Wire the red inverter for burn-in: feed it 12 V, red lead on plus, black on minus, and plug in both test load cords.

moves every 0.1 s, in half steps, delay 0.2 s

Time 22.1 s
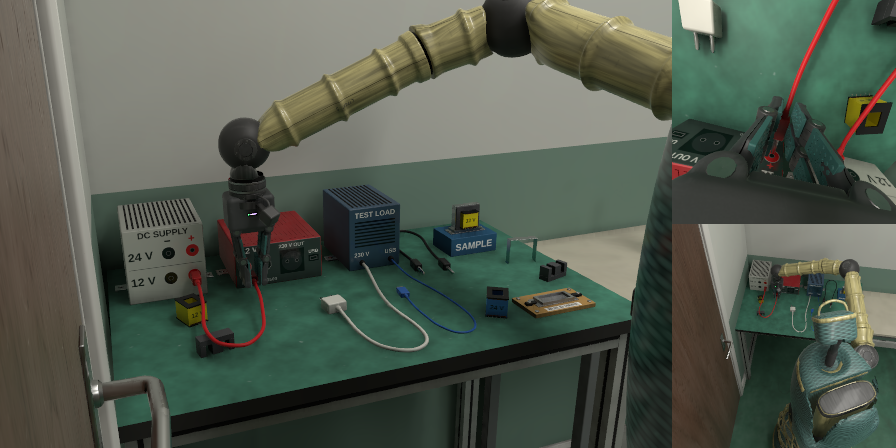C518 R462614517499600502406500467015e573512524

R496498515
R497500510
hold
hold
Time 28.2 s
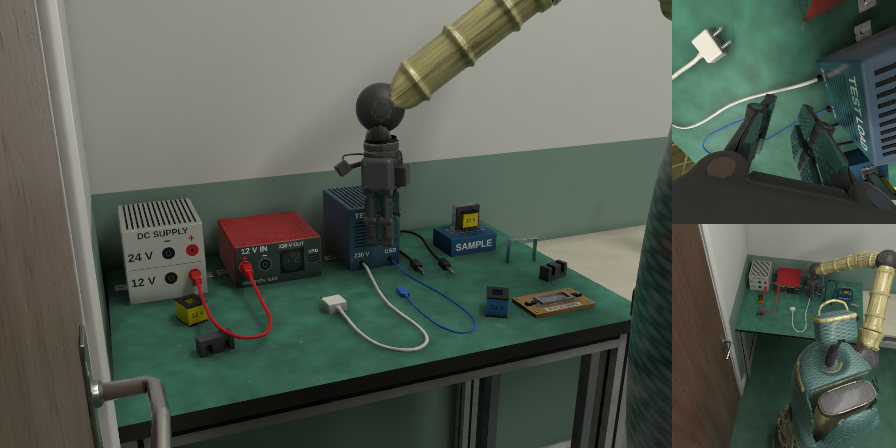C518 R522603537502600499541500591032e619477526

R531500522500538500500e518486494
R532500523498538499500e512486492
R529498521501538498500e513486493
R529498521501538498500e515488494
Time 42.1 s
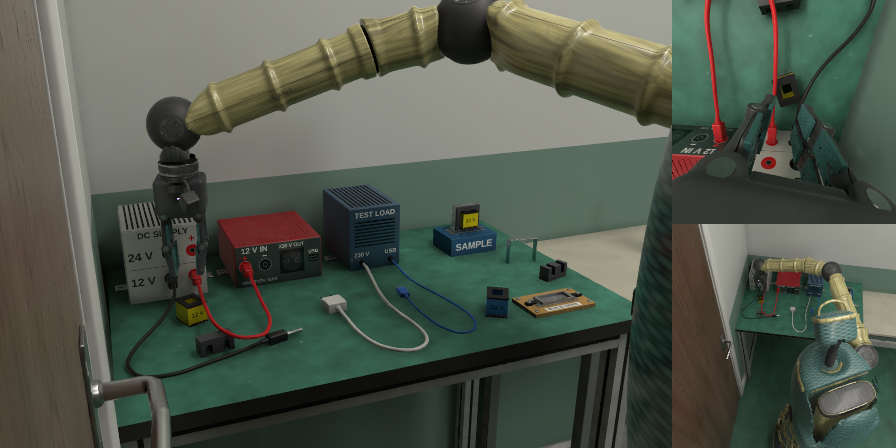C518 R439604503499600502400499496032e554510509

R549500470500538500500
R549498470498540499500
R548500469498540499500
R546500468498538499500
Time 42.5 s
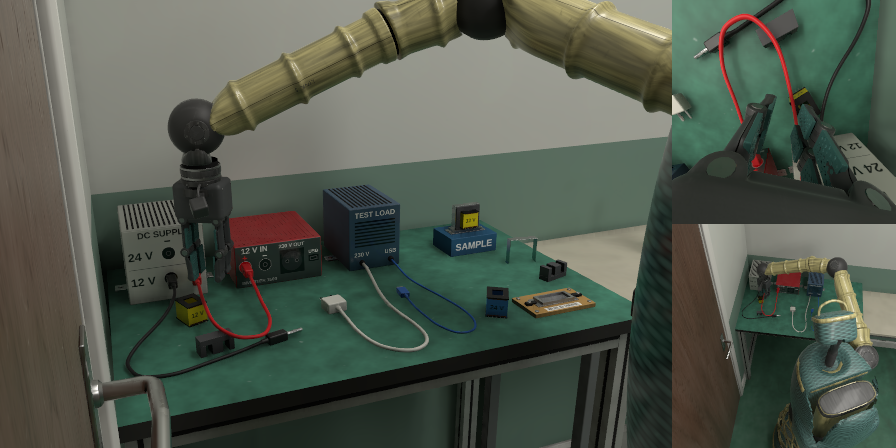C518 R449604497500600502403499525032e560502511

R547498471501538498500
R548498472501538498500e519456492
R549498470500538497500
R548500469498540499500
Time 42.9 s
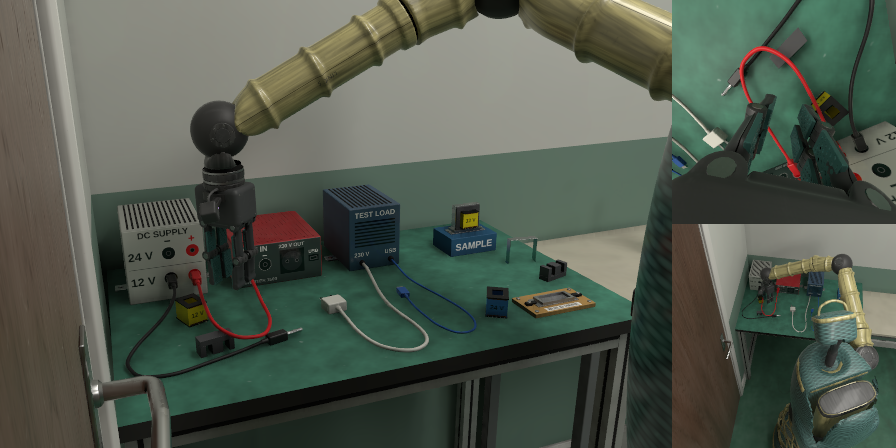C518 R460604491501600503414499551032e565493511

R548500469500540500500
R547498471501538498500
R547504471500534497500
R547516471498530499500
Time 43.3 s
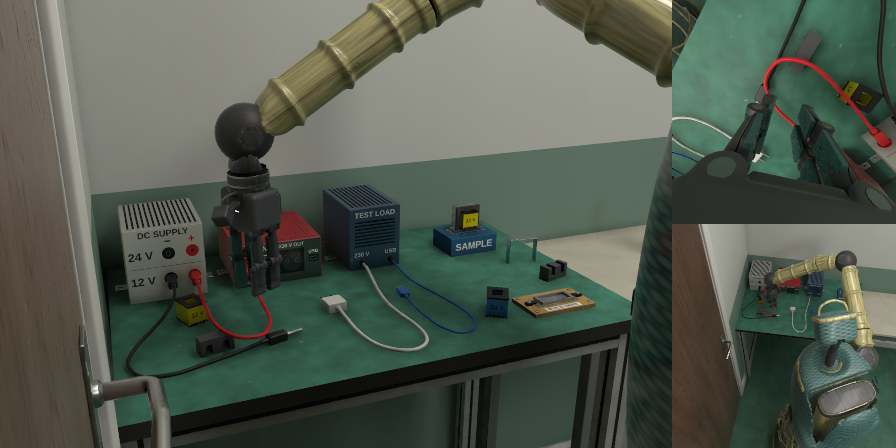C518 R470604485501600503433499574032e569485509

R541526474500520500500
R532526482500510500500e499490492
R518522487
R508512493
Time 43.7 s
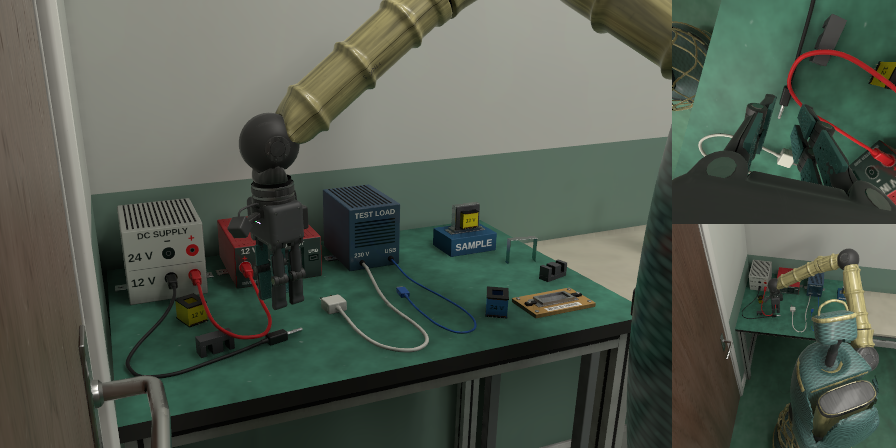C518 R479609480502600502445499584032e571481508

hold
hold
hold
hold
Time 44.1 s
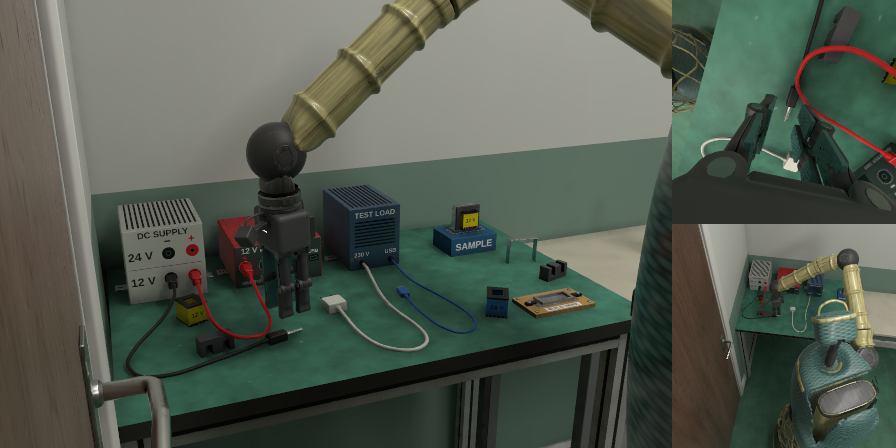C518 R480610479502600502445500584032e571481508

hold
R500500497
hold
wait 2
R508514509
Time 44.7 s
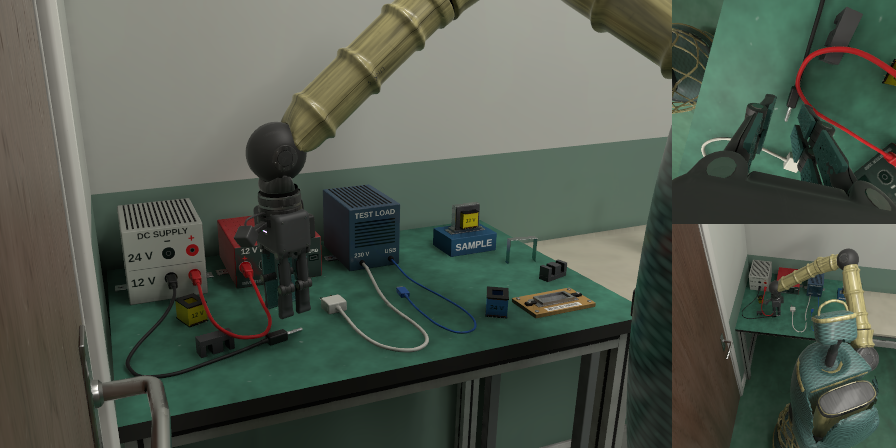C518 R480610479502600502445500584032e570481508

R516530518500498500500
R520546523
R515552520500498500500
R496546505
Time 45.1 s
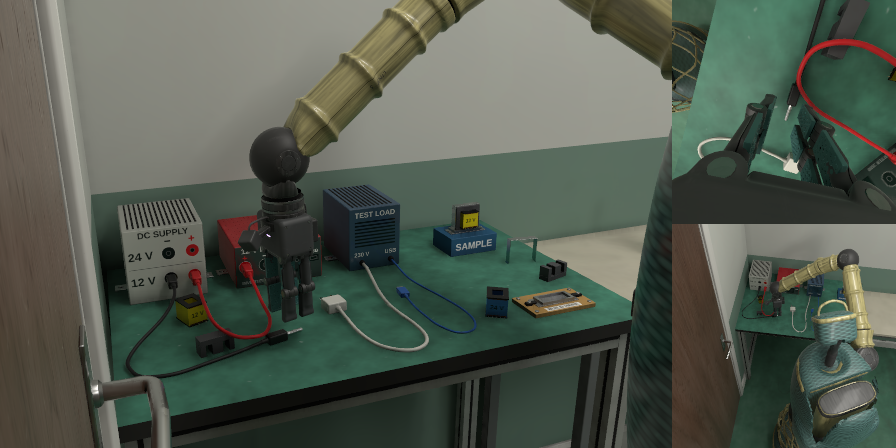C518 R482615481502600502445500583032e571484510

R477532487
R465516477
R460506473
R463500476
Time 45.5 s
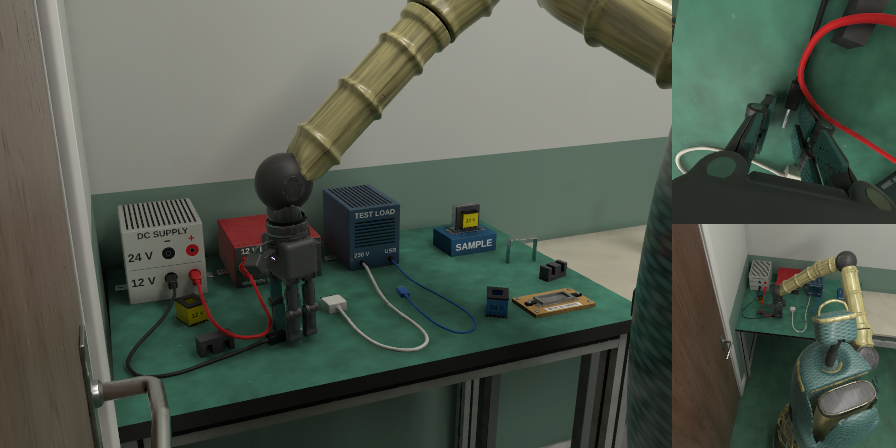C518 R480623482502600502444500583032e565490509

R468500479e472504480
R482500488
hold
hold
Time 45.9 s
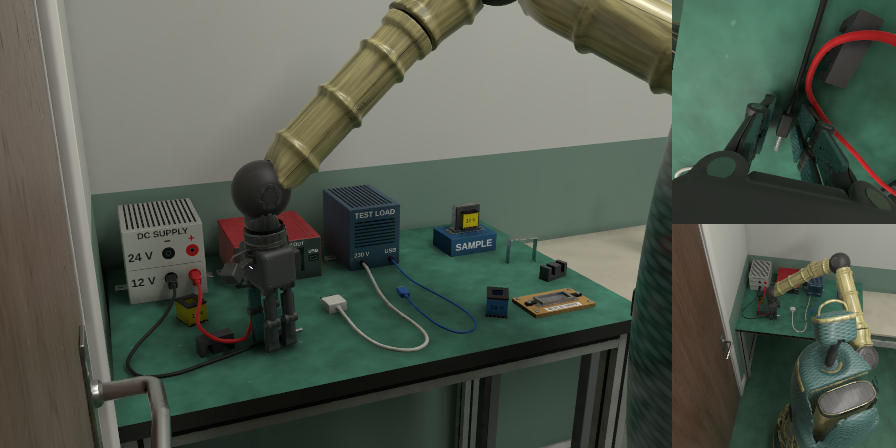C518 R473624477502600502444500583032e560491505

hold
hold
R500500500500500500468
hold
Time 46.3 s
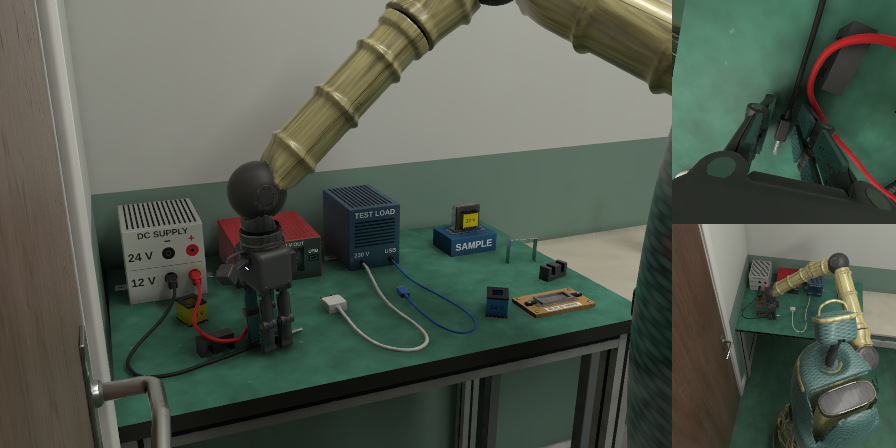C518 R473624477502600502444500583032e560491506

hold
hold
R500500497
hold
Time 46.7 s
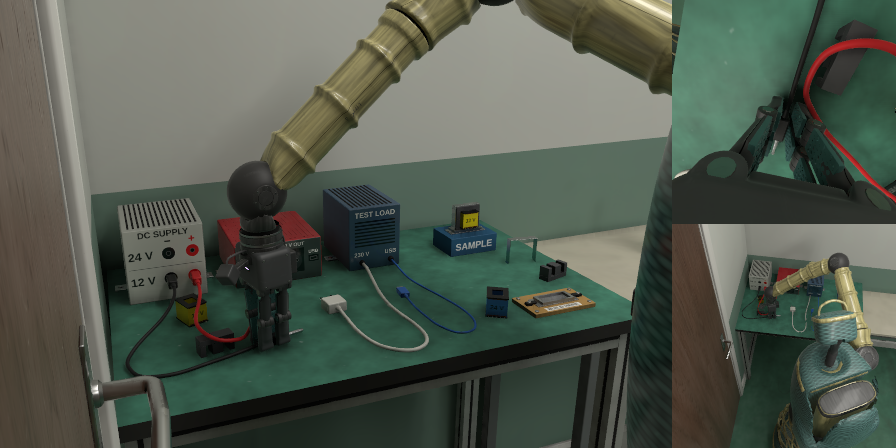C518 R473624477502600502444500583015e560491506

R503498497
R510496485500496500500
R520492472500492500500
R528482459500484500500
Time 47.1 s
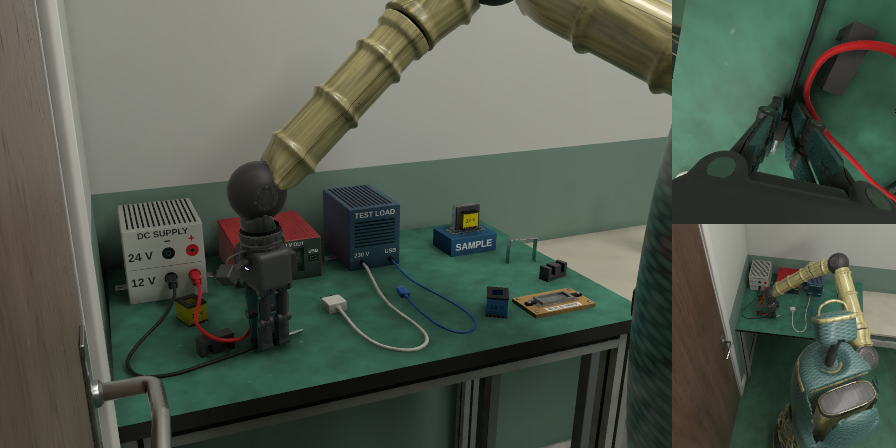C518 R473624476502600502444500583015e560491505

R536472452500474500500
R539454457500468500500
R538438469498466499500
R532426492498464499500e553462514
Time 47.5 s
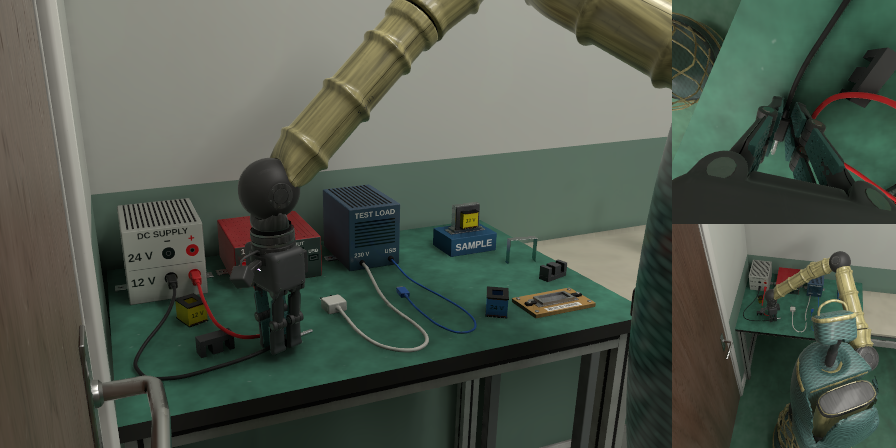C518 R480619467502600503432499574015e564484505

R525424517498462499500
R514426540498462499500
R509436556498464499500
R505448568500464500500
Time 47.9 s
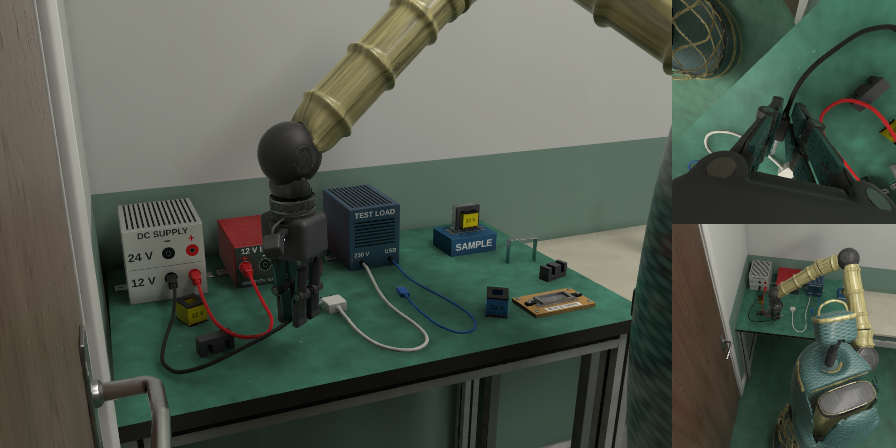C518 R486604468501600503415499552015e577478510

R500458574500462500500
R494472577500462500500
R490488582500464500500
R485508583500464500500
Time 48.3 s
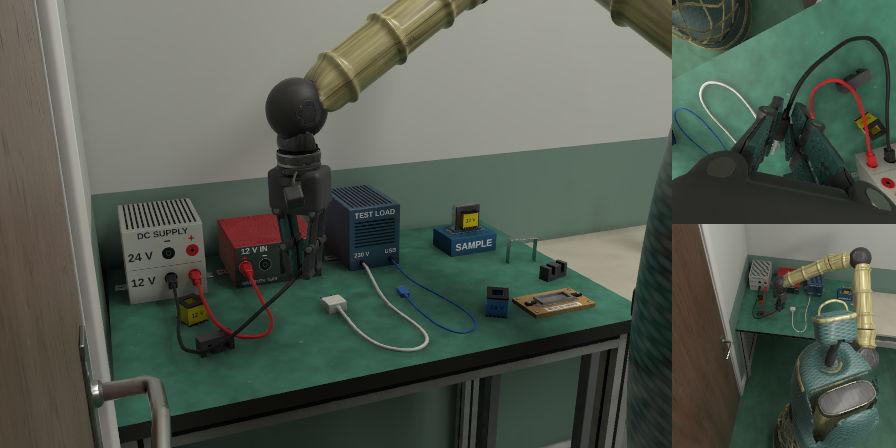C518 R487593483500600503404500527015e588481518

R479522581502462501500e502538522
R474538571502462501500e489544520
R471548561502464501500
R469558555502464501500
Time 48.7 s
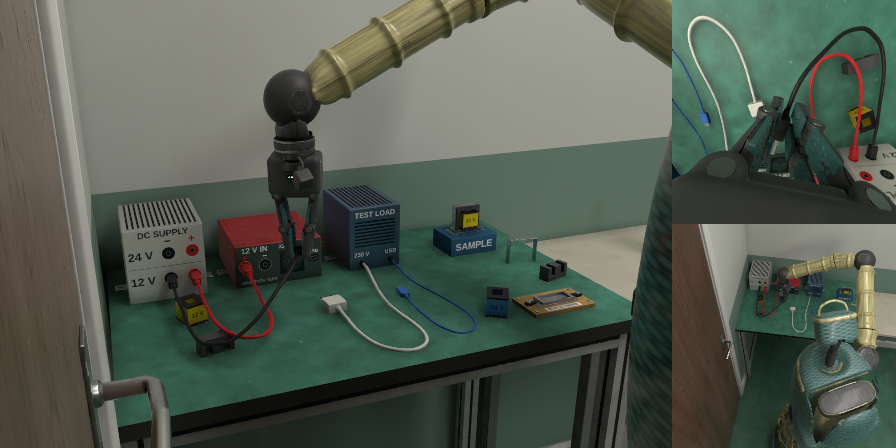C518 R483595500500600502400500500015e589490524

R468564549502464501500
R469562542502470501500
R471554536502478501500
R479540529
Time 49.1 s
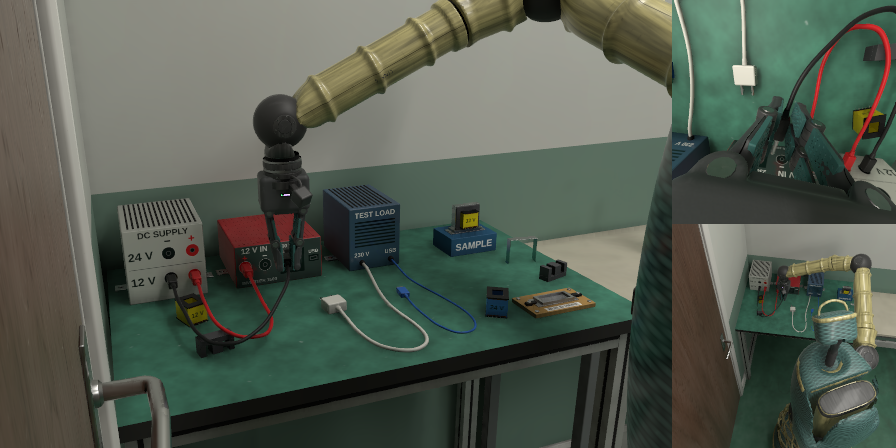C518 R476608512499600502404500474015e584503527

R485526522
R493510512
hold
R500500497500498500500
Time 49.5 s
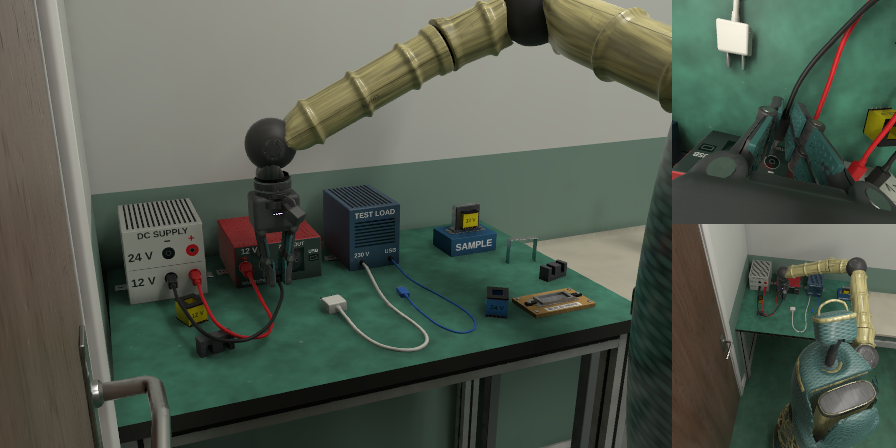C518 R472615518499600503406500467015e581508528

hold
hold
R496498505
R494498511
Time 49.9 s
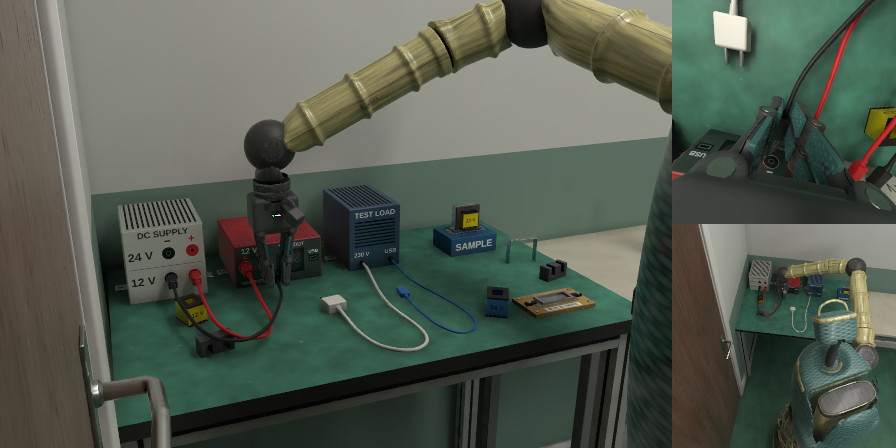C518 R472615518499600503406500466015e581508528

R492498514498500499500
R492500517
R493498518
R495498516
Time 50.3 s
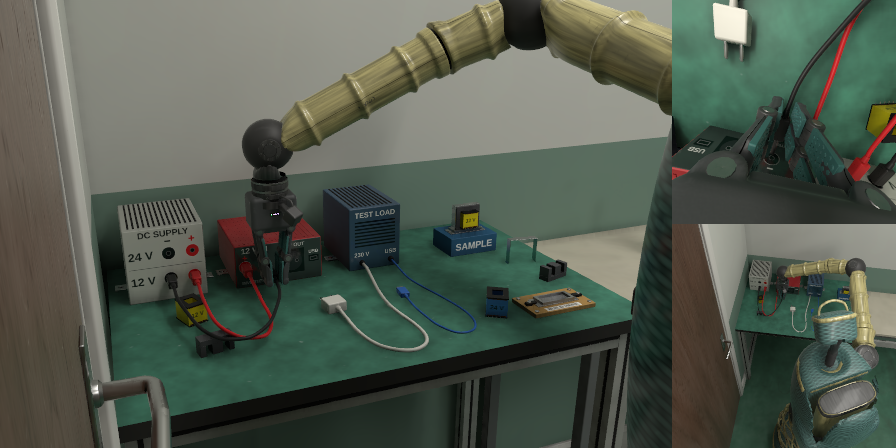C518 R470615520499600502406500466015e580510528

hold
hold
R500502500
hold
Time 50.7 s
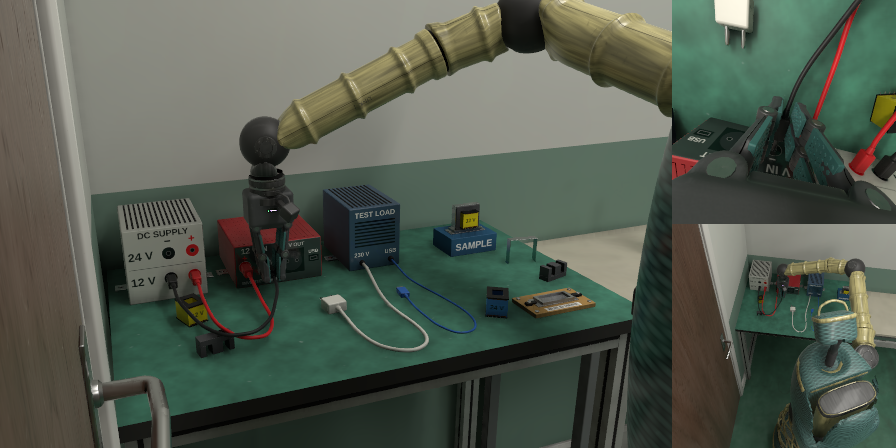C518 R469615523499600502406500466015e580510528

R499502502
R496502512
R492502522
R490502528
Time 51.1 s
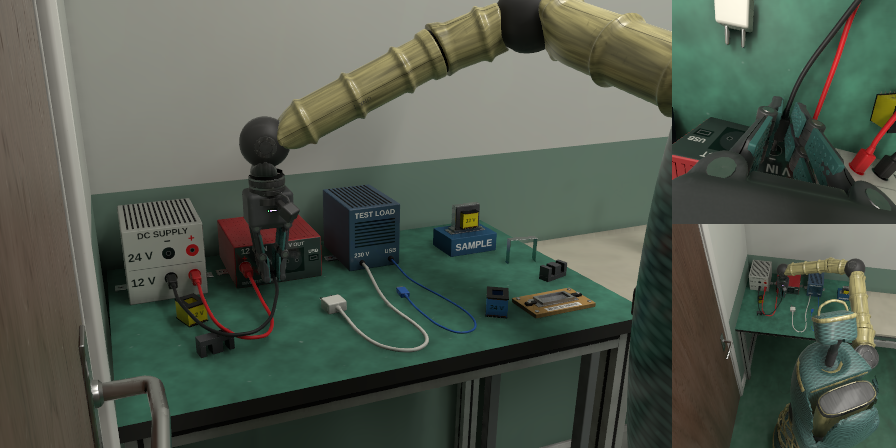C518 R469615523499600502406500466015e580511528

R489504530
R487504538
R485504542
R489504530
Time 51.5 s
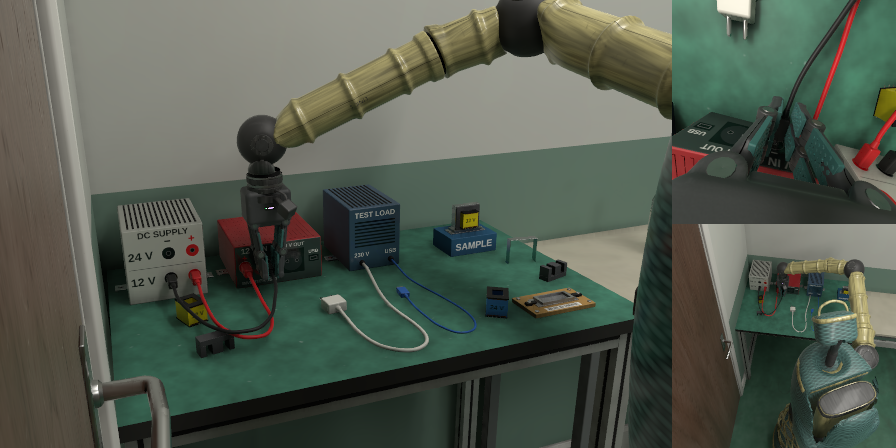C518 R468615527500600501406500467015e579513528

R490504525
R493504515505500504500
R497504503
R501502498
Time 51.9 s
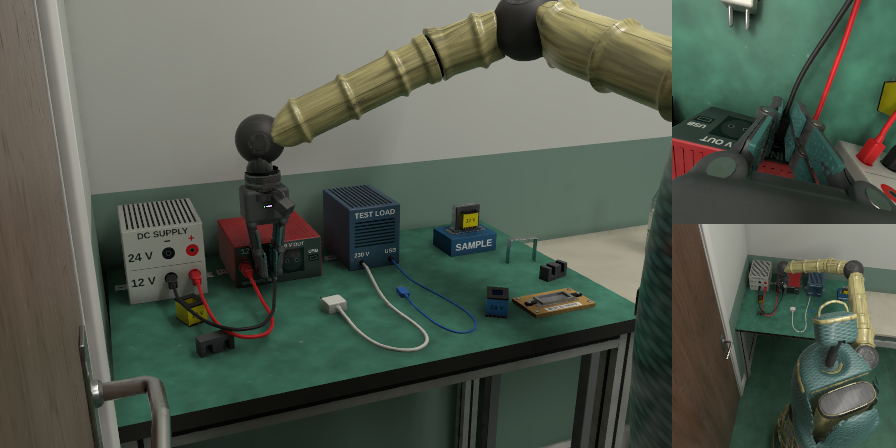C518 R468615528500600500406501466015e579513528

R501502496
hold
hold
R501502496500500500513
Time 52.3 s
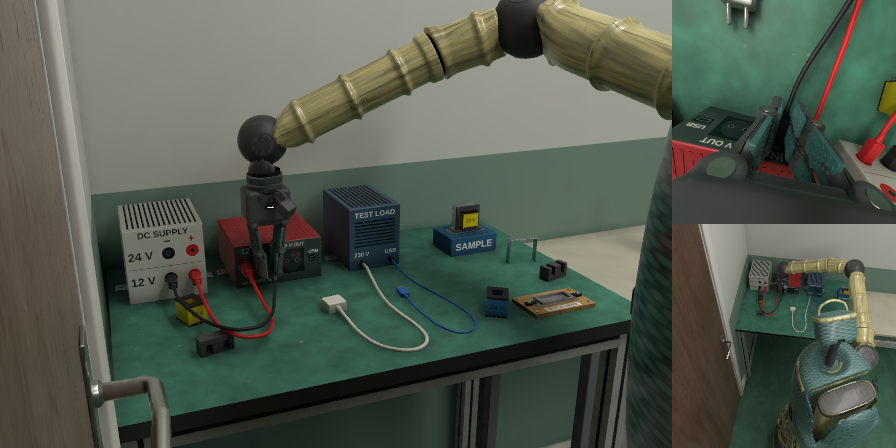C518 R468615528499600502406499466015e580512528

hold
hold
R500498500
R501488498
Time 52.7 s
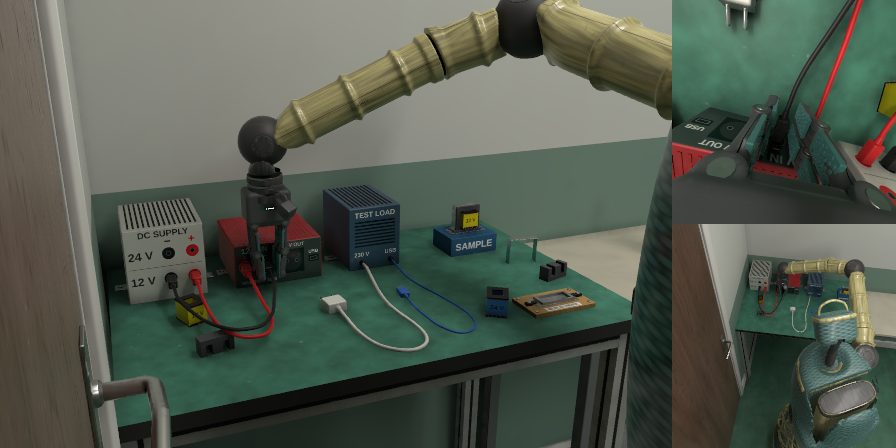C518 R468615527499600502406499466028e580512528

R502472494
R512456482
R529446470500498500500e530452498
R552452457500494500500
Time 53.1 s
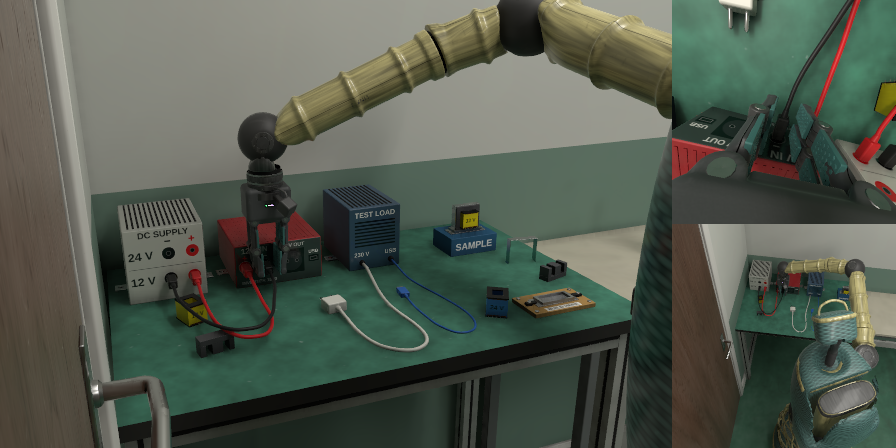C518 R468611527499600502406499466028e582509528

R575474448500490500500
R590492442500486500500
R596500441498486499500
R588506445498488499500
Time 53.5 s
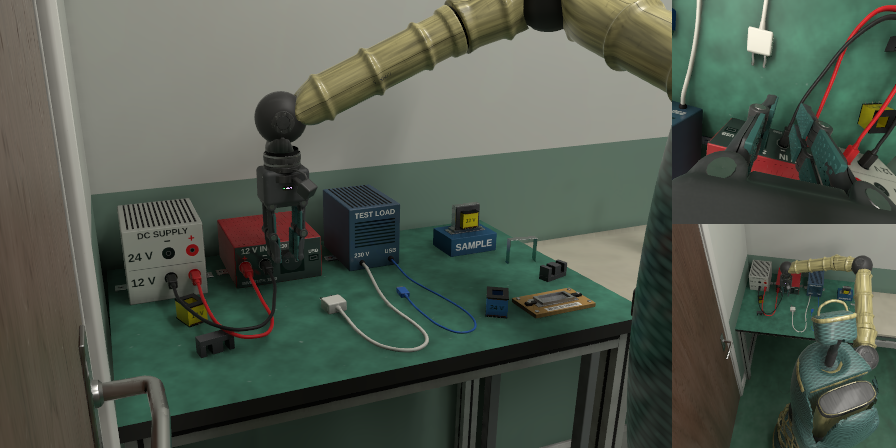C518 R481604517498600503408499461028e594499530

R573516454500492497500
R554526464500494497500
R532530479
R514524488
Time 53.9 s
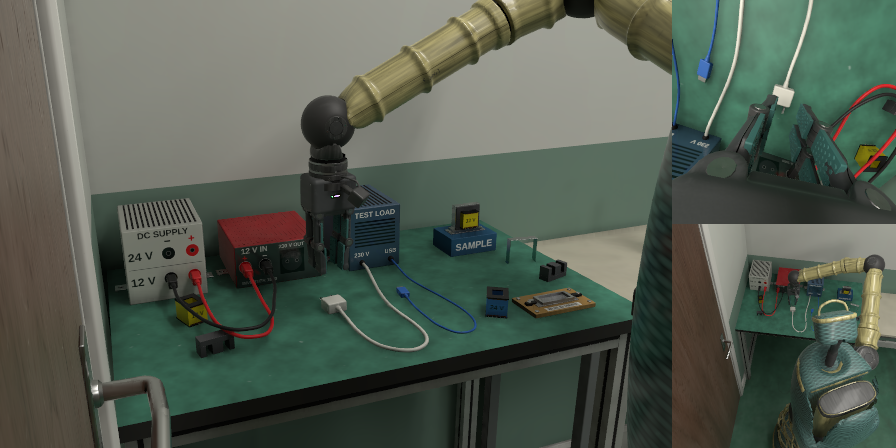C518 R499606507498600503411500454028e605497533

R505512497
hold
hold
hold
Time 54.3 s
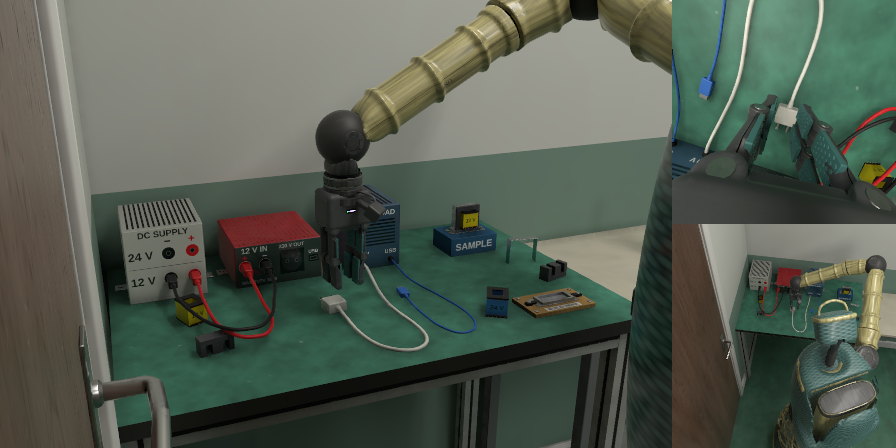C518 R502610505498600503412500453028e605498533

R494516498500502500524
R491532495
R488546496500502500500
R490550497500502500500
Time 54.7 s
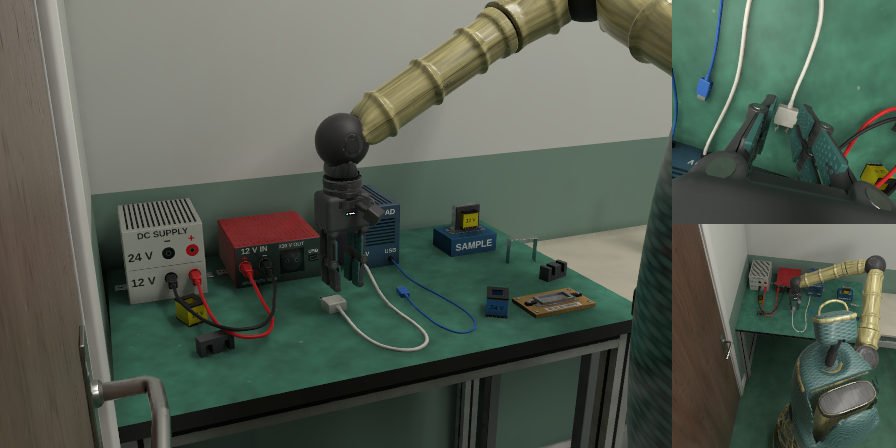C518 R501614505499600503411500454049e603500533

R496544499
R498532499
R500516497
R501506498
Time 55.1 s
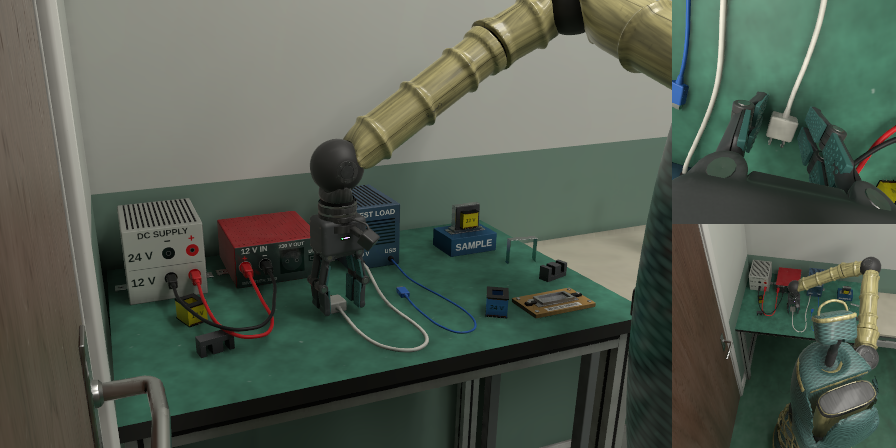C518 R499623505499600503411500455052e599504534

R500500500
hold
R500500500500500500460
R500500500500500500460
R501500498500500500460
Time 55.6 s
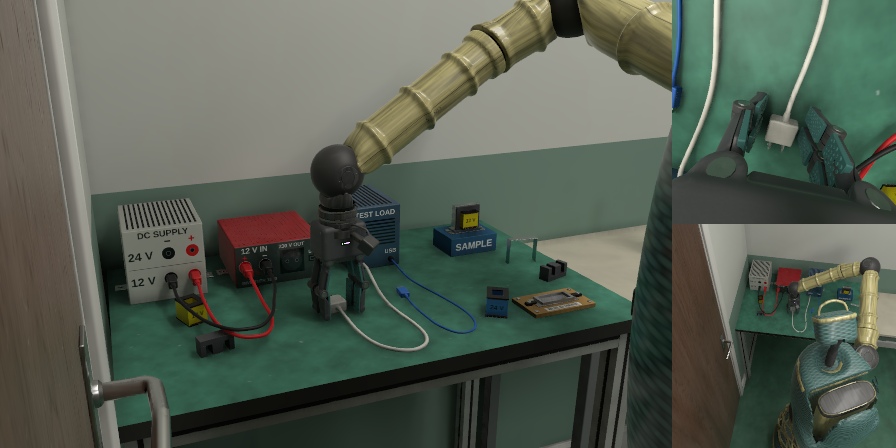C518 R499624504499600503411500455052e599505534

R501498498500500500462
hold
R498500499
R497498500
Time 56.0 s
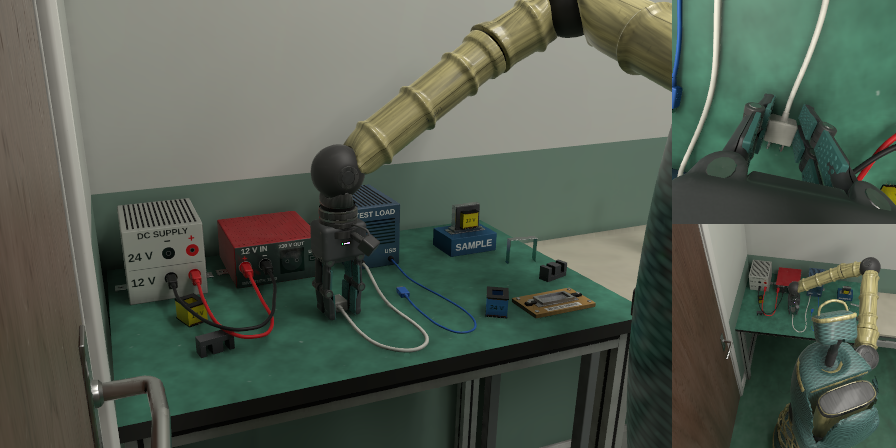C518 R500624504499600503411500455034e599505534

R494484508
R486468517500502500500
R473462537500506500500
R456464557500510500500
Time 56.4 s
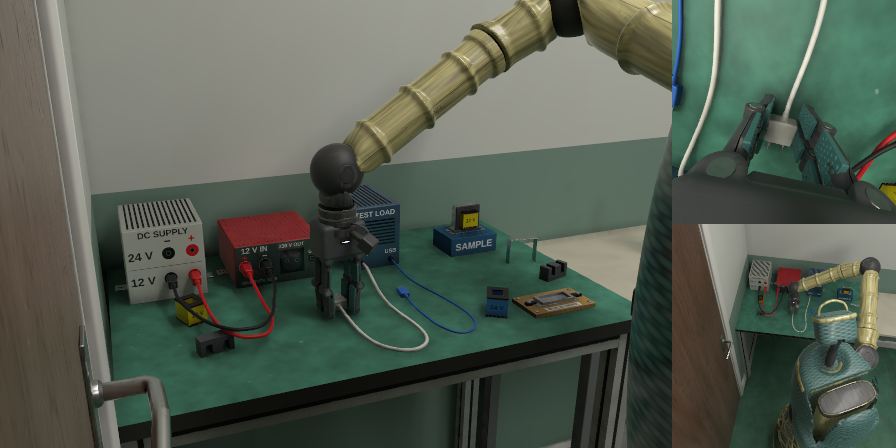C518 R499621506499600503411500455034e599504534

R440472572500512500500
R434480573502512501500
R455492546502510501500
R481500518502508501500
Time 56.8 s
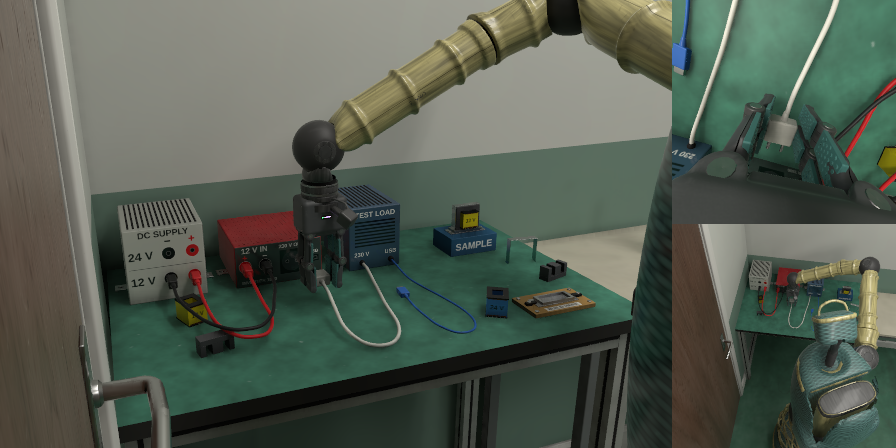C518 R488614518499600502408500462034e595505533

R493510512
R492514522
R493512518
hold
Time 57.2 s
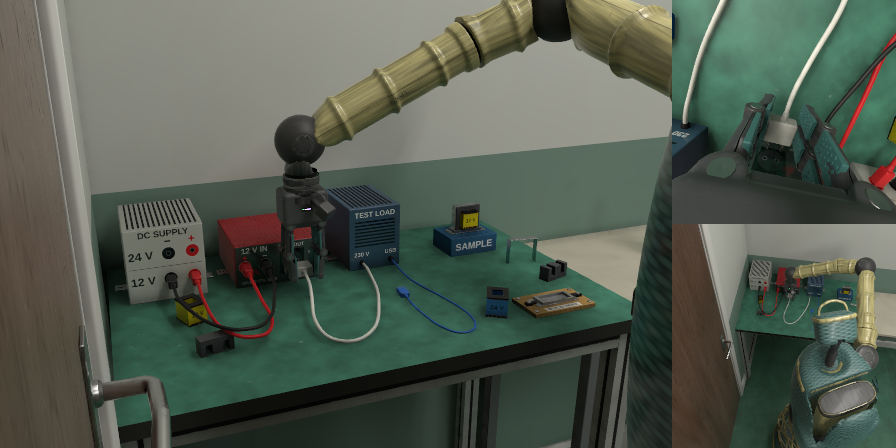C518 R484615524499600503406500466034e592508532

hold
hold
hold
hold
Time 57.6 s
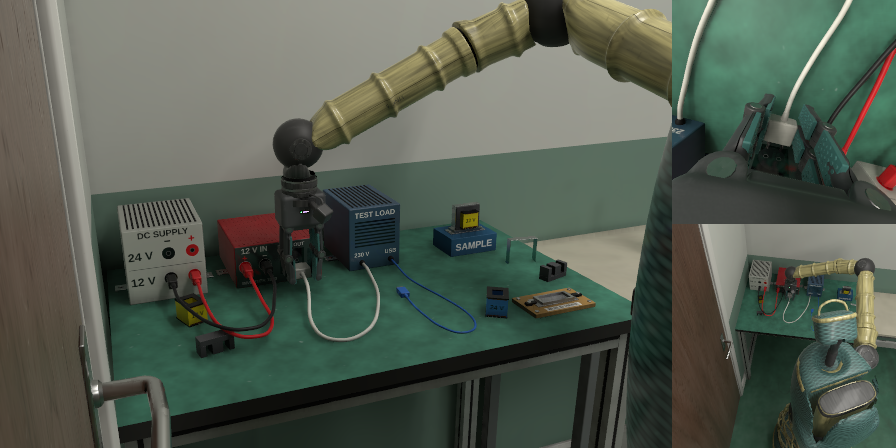C518 R483616525499600503406500466034e592508532

R497496503
R495492509
R494494513
R493498515
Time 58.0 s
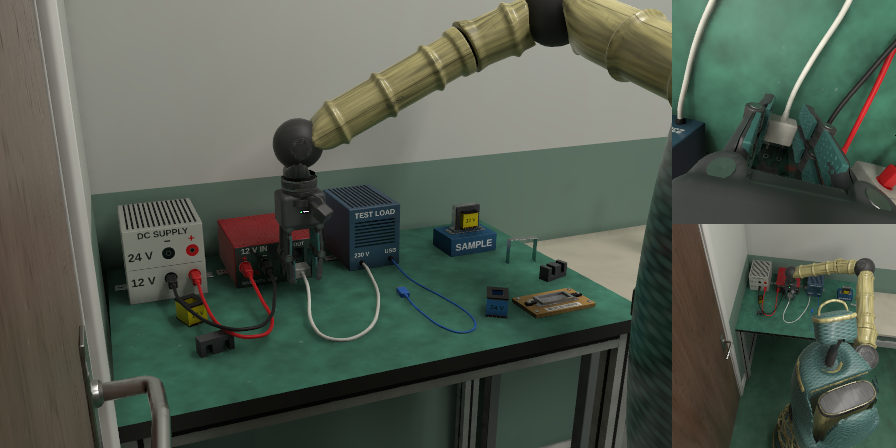C518 R483616526499600503406500466034e592508532

R495500516
R495500516
hold
hold
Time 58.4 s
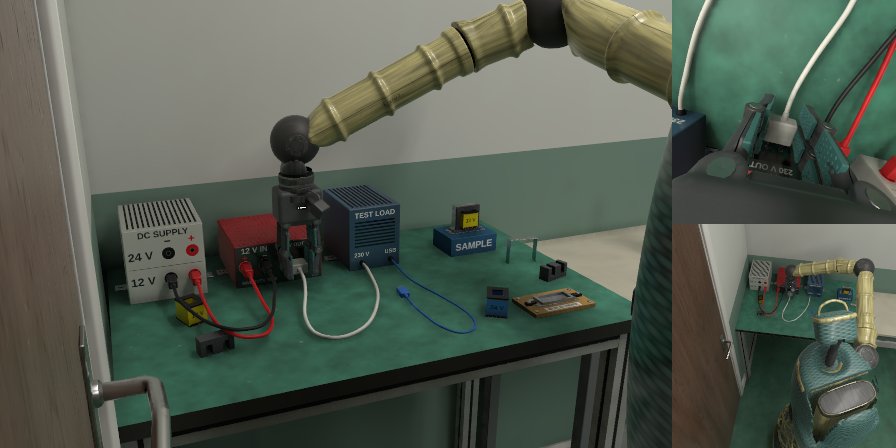C518 R481615529499600502406500466034e592509533

R493500518
R490500528
R488500534
R488500537
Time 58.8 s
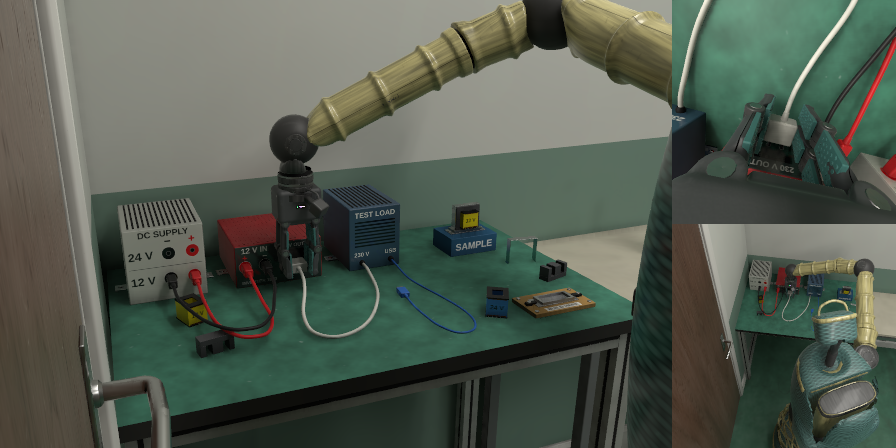C518 R481615531499600502406500466034e591510533

R488500537
R489500532
R493500515
R497500503e499482494
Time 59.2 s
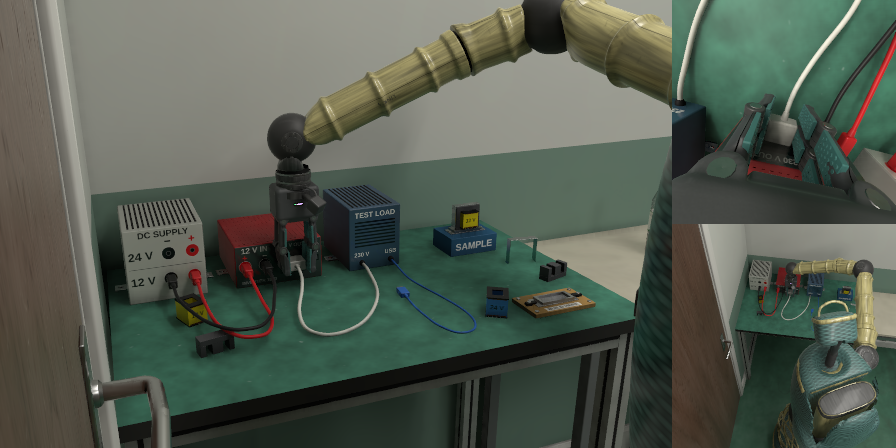C518 R480615532500600500406500466034e591512533

R500500497
R501500496
hold
R503498497
